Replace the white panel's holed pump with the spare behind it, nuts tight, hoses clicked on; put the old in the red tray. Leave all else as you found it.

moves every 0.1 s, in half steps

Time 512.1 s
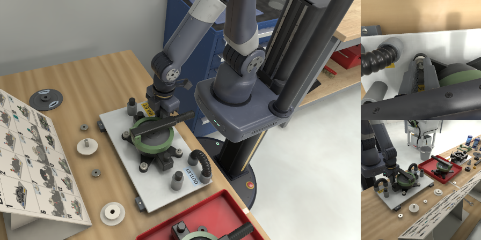C547 R506680410500600500561500421012e542548431

R500500503502618499500
R500498503500618500500
R500498503500618500500
R500498503500616500500
R500498503500612500500
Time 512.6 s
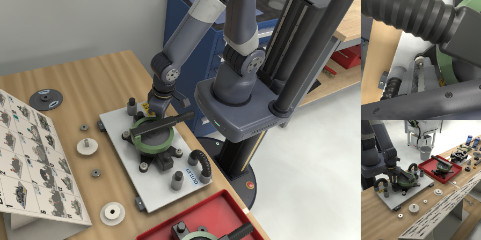C547 R506681410500600500466500406012e542548431

R500498503500594500500
R500498503500570500500
R500498503500550500500
R500498503500536500500
R500498503500526500500
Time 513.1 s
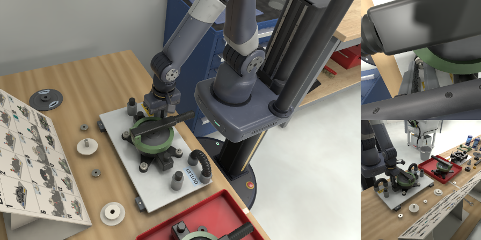C547 R506681409500600500416500446012e542548431

R500498503500518500500
R500498503500510500500
hold
hold
R500498503500502500510
R500498503500502500505
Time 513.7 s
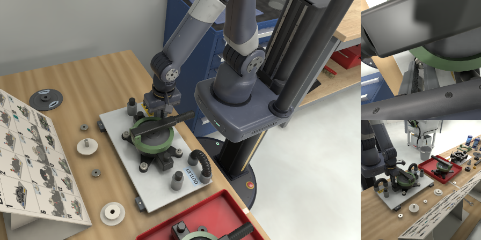C547 R506681410500600499413500452015e541548431

hold
hold
hold
hold
R501482502
R501462502
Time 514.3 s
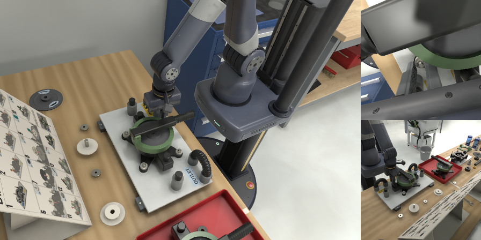C547 R506679410500600500412500452017e543547432

R501434502
R499418506500498500529
R498428522
R491448543
R487472570502498499500
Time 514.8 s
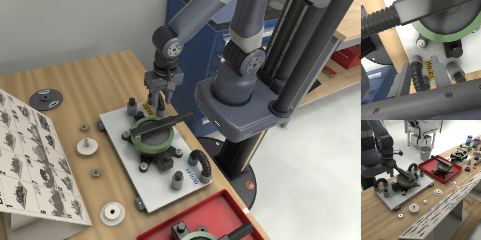C547 R505661415500600499413499451039e558541442

R483488588
R486496572500498500500
R490498549
R496500524
R499500508
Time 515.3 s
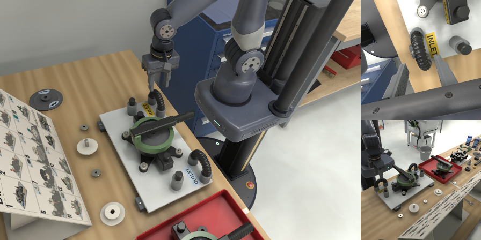C547 R502659430500600499413500450046e560541447

hold
hold
R500510500
R498522501
R500536503
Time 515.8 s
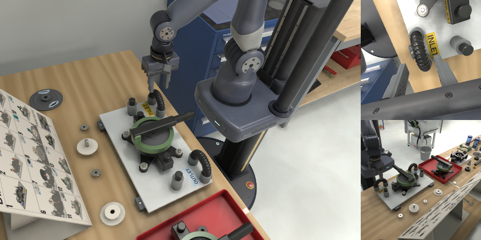C547 R502662431500600500413500450046e558541446

R500546503
R498540501
R498528501
R501518502
R501510502
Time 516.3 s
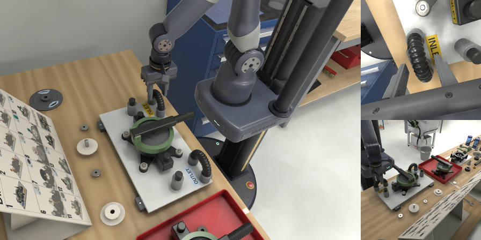C547 R502671431500600500413500450046e549543444

R500506500
hold
hold
R501500502500500500460
R501500502500500500460
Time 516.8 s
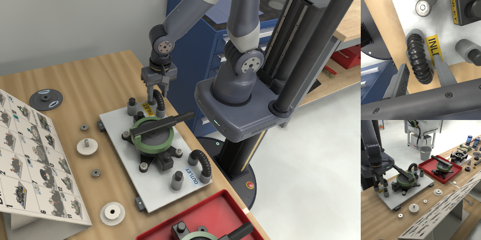C547 R502672431500600500413500450040e548543444

R498500501500500500460
hold
hold
hold
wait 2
R501484502
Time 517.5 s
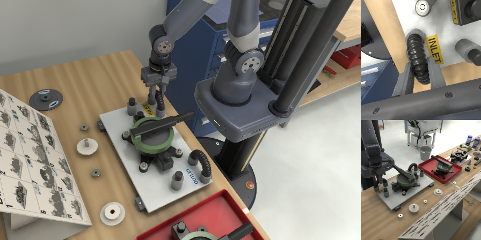C547 R502672431500600500413500450025e548544444

R500466500
R499440498
R492422493
R476430476
R456448458
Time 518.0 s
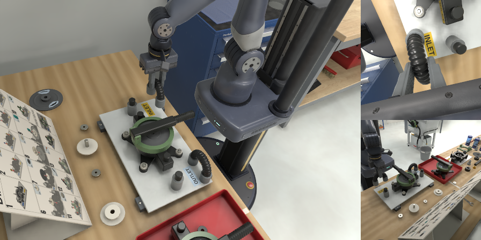C547 R501658430500600500413500450025e560541446

R441472445
R437492440500502500500
R450500453
R468500469
R486498486
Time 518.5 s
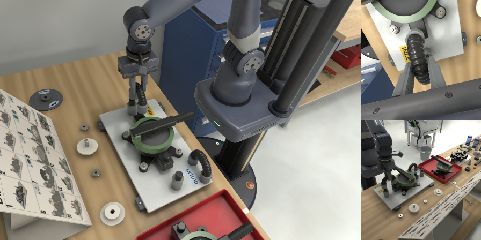C547 R486653416500600501413500451025e549544441

hold
hold
hold
R500502503
R500506503
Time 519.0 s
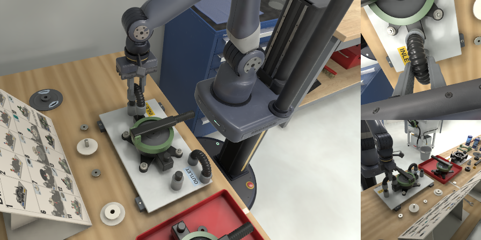C547 R485653415500600500413500451025e549544440

R500510503
R501510502
R501510502
R501510502
R501508502
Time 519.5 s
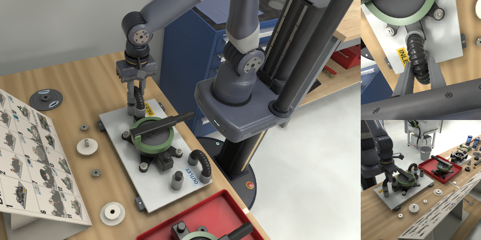C547 R485656415500600500413500451025e547544440

R501508502
R501510502
R501510502
R501508502
R501508502
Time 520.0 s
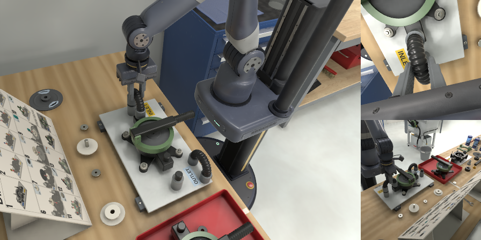C547 R485659415500600500413500451025e545545439

R501510502
R501510502
R501510502
R501512502
R501516502
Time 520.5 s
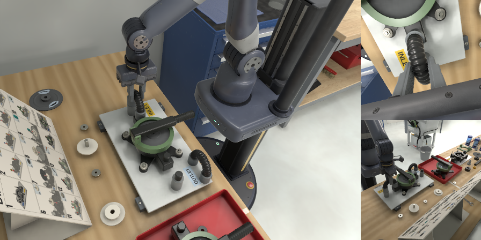C547 R485660415500600500413500451025e544545439

R501522502
R501522502
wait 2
R501514502
R501506502
R501502502
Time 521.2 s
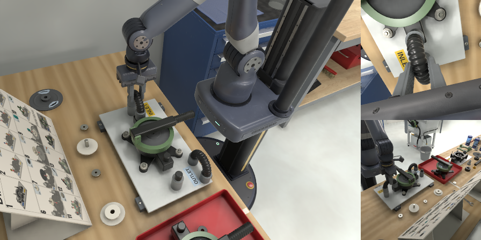C547 R485660415500600500413500451025e544545439

R501498502
R501496502
hold
hold
R501496502500500500521
R501498502
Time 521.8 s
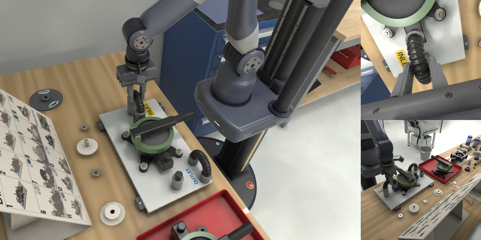C547 R485660415500600500413500451033e545545439

hold
hold
hold
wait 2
R500500503500500500460
R500500503500500500460
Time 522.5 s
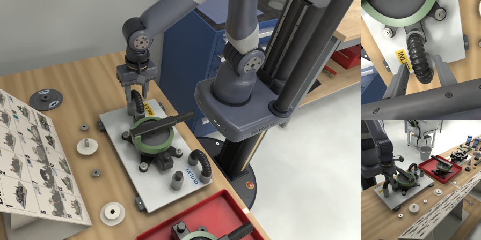C547 R485660415500600500413500451045e544545439

R500500500500500500460
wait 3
R503502500
R501506502
R501508502
R503512500
hold
R503514500
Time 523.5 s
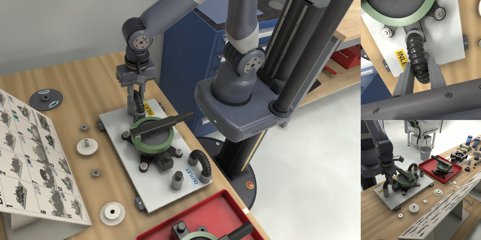C547 R485660415500600500413500451025e544545439

hold
hold
R503510500
R503506500
R503502500
R503500500
R503498500
R503496500
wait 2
R503496500500500500521
R503498500
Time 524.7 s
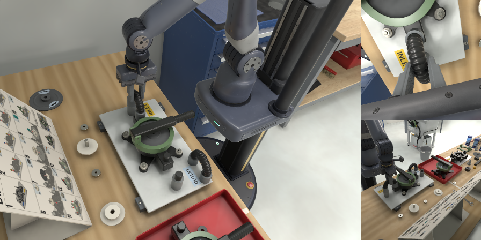C547 R485660415500600500413500451026e545545439

hold
hold
hold
hold
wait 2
R500486500
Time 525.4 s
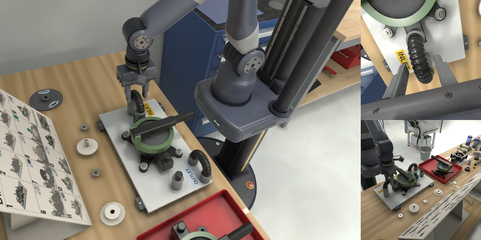C547 R485660415500600500413500451046e545545439

R503472497
R519474485
R537486470
R558494451
R574498438499498498500
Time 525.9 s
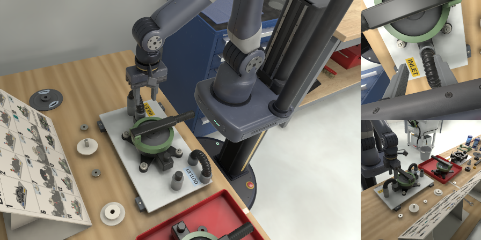C547 R495655406499600500413499451046e552543439

R579500432
R580500430
R580500430
R580498430
R579498432
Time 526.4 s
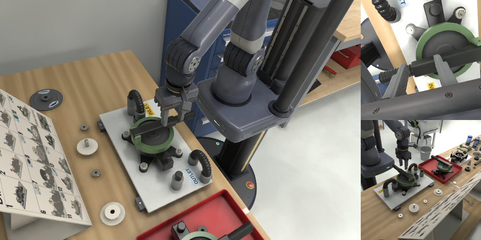C547 R517655387499600500413499450046e560542436

R580500430500500497500
R582500429
R577500430
R566502442
R550506457499498498500
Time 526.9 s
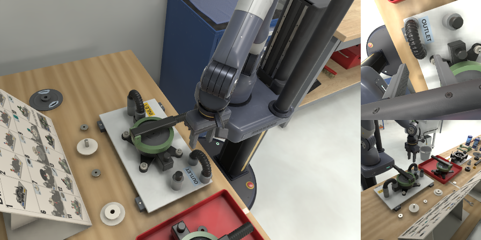C547 R537656369500600501413500450046e564543429

R528516475
R511524491
R500518500
hold
hold
hold
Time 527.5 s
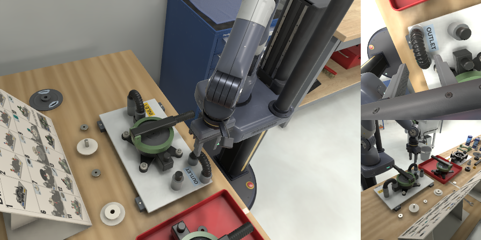C547 R539659367500600500414500449046e563544425

R501508502
R501520502
R501538502
R500548500
R500542500
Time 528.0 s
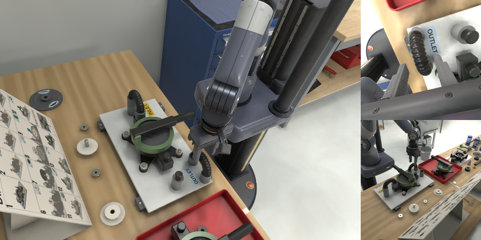C547 R540667366501600500414501449046e561546420

R498526501
R500514503
R500510503
R500506503
hold
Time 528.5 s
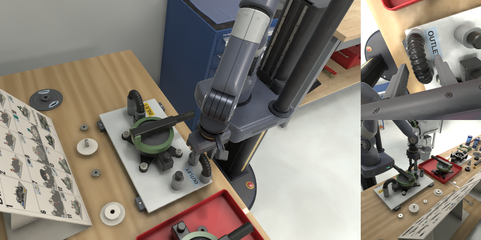C547 R540672366501600500414501449046e560547416

hold
R501500502500500500460
R500500500500500500460
R498500501498500501460
R500498503498500501464
hold
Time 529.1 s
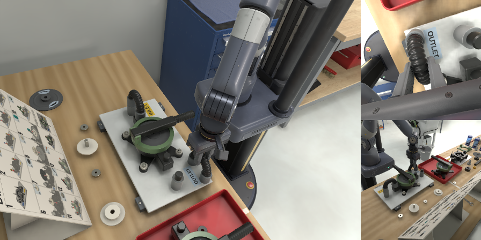C547 R540672366500600499414500449025e560547416

hold
hold
hold
R498484501
R498466501
R496440501
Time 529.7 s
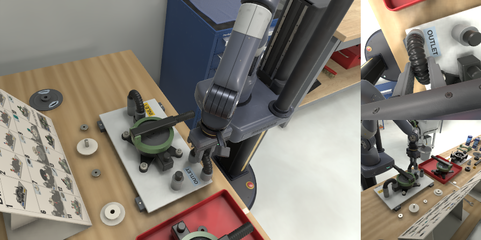C547 R539667366500600500414500449025e561546419

R489420499
R467426491
R442448482
R422474476502498499500
R416492475
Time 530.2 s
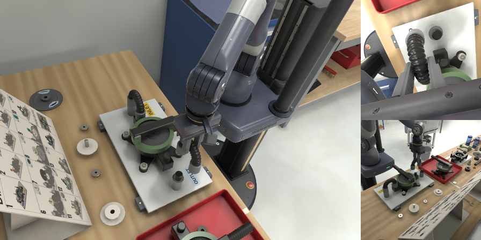C547 R525653362501600500414501449025e560545424

R432500480
R459500487
R481498495
hold
hold
hold
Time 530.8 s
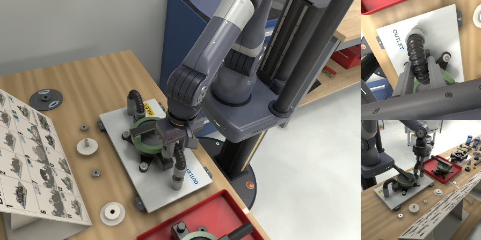C547 R517653359500600500414500449025e554547420

R500502503
R500506503
R500508503
R501508502
R501508502
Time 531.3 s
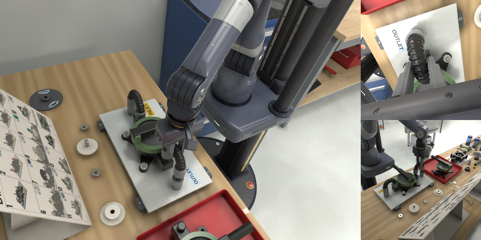C547 R517655359500600500414500449025e554548419

R500508503
R500510503
R500510503
R501508502
R500508503
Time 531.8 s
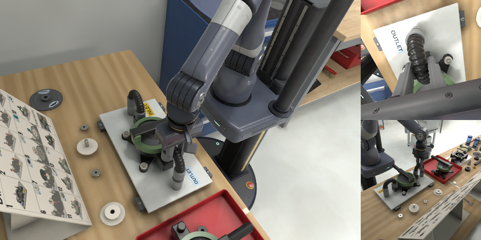C547 R517658359500600500414500449025e553548417

R500510503
R500510503
R501508502
R501508502
R500508503
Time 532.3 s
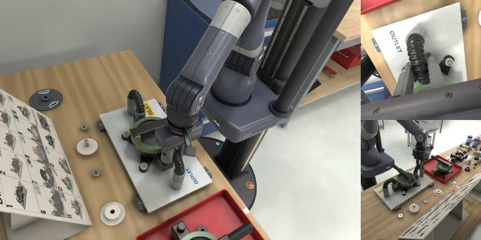C547 R517660359500600500414500449025e552549416

R500512503
R500516503
R500520503
R500522503
R500522503
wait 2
R500514503
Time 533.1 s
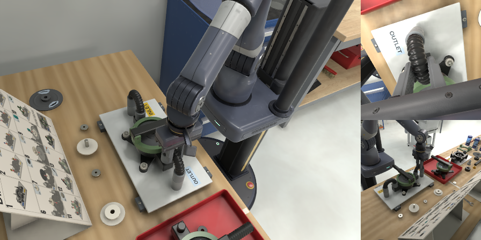C547 R517661359500600500414500449025e552549416

R500506503
R500502503
R500498503
hold
R498496501
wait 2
R498498501500500500521
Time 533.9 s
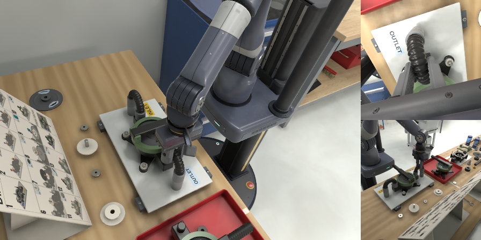C547 R517661359500600500414500449025e552549416

hold
hold
hold
hold
hold
hold
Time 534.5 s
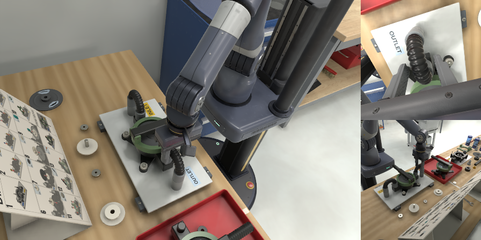C547 R517660359500600500414500449046e552549416

R501482502
R501460502
R501430504
R503408510500498500534
R511402532
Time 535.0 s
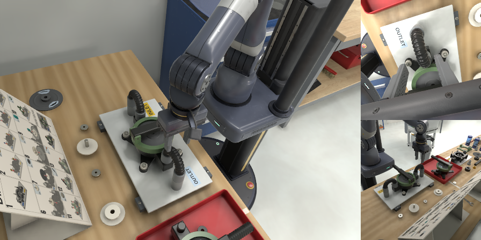C547 R518644361500600500415500448052e557545423

R519410556
R524418571
R524428571
R519446556
R512466537
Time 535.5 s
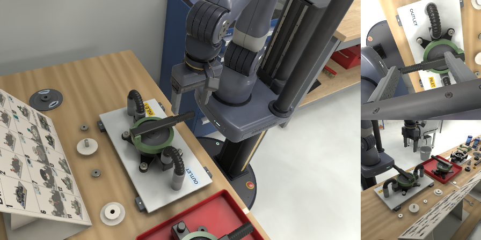C547 R524625377500600499415499448080e569540443

R505484519
hold
R501500502
hold
hold
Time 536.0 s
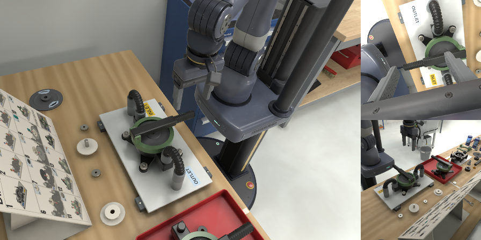C547 R524623378500600500415500448080e570540445

hold
hold
hold
hold
hold
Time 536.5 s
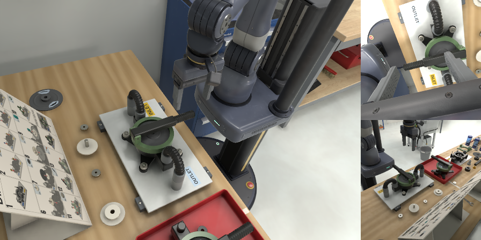C547 R524623378500600500414500448080e570540445

done
